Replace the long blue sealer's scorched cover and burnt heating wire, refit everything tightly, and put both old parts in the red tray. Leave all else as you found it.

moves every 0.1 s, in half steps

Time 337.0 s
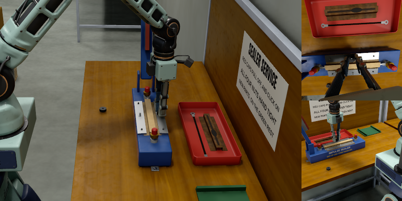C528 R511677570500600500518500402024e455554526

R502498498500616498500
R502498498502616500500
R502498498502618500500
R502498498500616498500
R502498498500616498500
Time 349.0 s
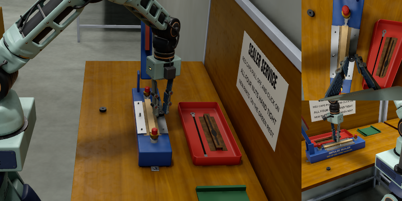C528 R511677570500600500593500536025e464559513

R500500500500618498500
R500500500500616498500
R500500500500616498500
R500500500500616498500
R502500500500614498500
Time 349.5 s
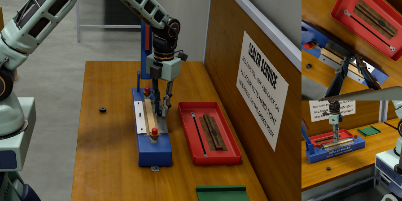C528 R511677570500600500574500433025e458555521

R502500500500616498500
R502500500500616500500
R502500500500616500500
R502500500500616500500
R502500500500618498500
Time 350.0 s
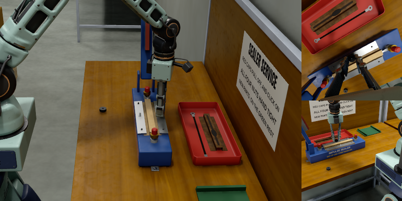C528 R511677570499600500474500403025e453554530

R502498500500616498500e485496523
R502498500500616500500
R502498500500618500500
R502498498500616500500
R502498498500616500500
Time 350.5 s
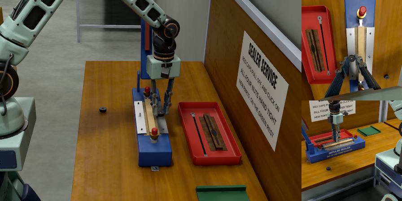C528 R511677570499600500402500479025e449553537

R500500498500616500500
R500500498500616500500
R500500498500618500500
R500500498500610500500
R500498500500568500500
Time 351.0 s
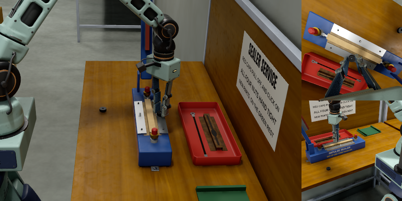C528 R511677569500600500432500573025e445554545

R500498500500524500500
hold
hold
R500498500500480500510
R500498500500458500508
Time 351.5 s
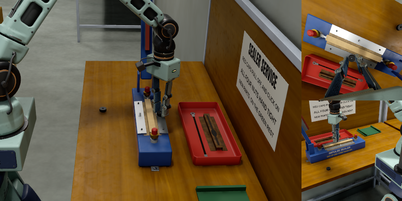C528 R511677570500600500428500569032e445554546

R500500500500426500500
R500500500498398500500
R500500498498386500500
R500500500500384500500
R500500500500384500500
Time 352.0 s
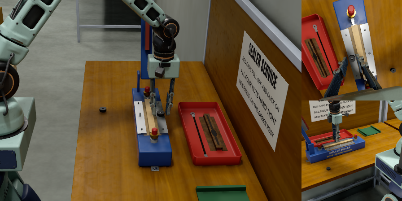C528 R511677569500600500402500479033e448553539

R500500500500384500500
R500500500500382500500
R500500500500382500500
R500500500498384500500e520502465
R498500500498384500500
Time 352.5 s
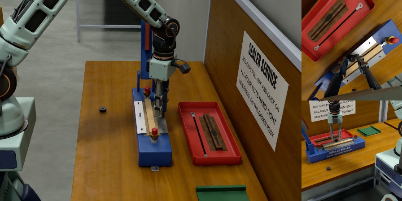C528 R511677570500600500475500403033e453553531

R500500500500386500500
R500500500500382500500
R500500500500384500500
R500500500498384500500
R500500498498384500500
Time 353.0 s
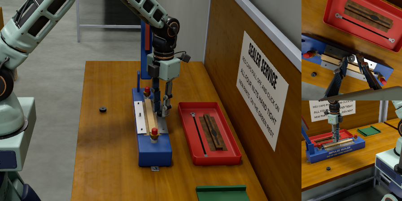C528 R511677570501600500575499434033e457555523

R500500500498384502500
R500500500500382502500
R500500500500384500500
R500500498500382500500
R500500500500386500500
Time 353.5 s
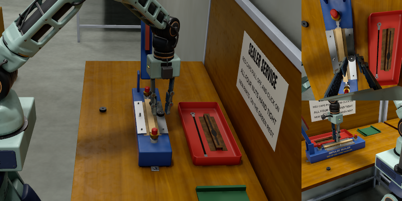C528 R511676570500600500593500537033e462558515

R500502500500384500500
R500500500500382500500e524524465
R500500500498384500500
R500500500498382500500
R498502502500384502500
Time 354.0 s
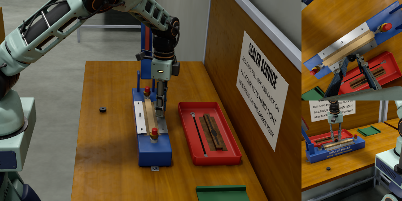C528 R511676570500600500509500600033e468563506

R500502500500392502500
R502502500500432500500
R500500500500476500500
R498500500500496500500
hold
R500500500500504500467
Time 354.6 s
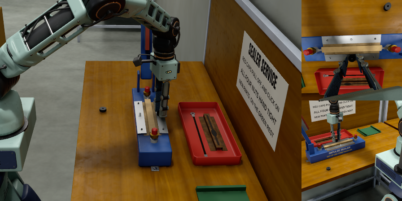C528 R511676570500600500468500595033e471567502

R500500500500520500500
R500500500500540500500
R500500500500574500500
R500500500500604500500e485480523
R500500500500614500500
